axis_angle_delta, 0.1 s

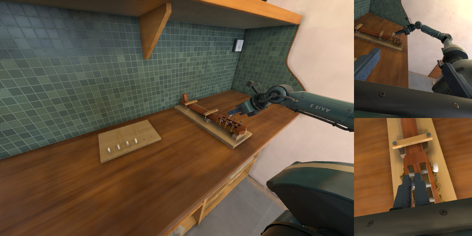R 458 -517 137, 72 10 -69, 14 -99 1, 8. L 347 164 381, 2 -99 -13, -98 -5 19, 110. Base. Head -26 32. Camera 110 -39 430, 76 -37 -53, -44 -90 0

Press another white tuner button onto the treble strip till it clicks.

right position: -0.6 -1.9 -0.2; rotation: -0.34 0.76 0.55 0.8; gripper: 0.0
left position: 0.0 0.0 0.0
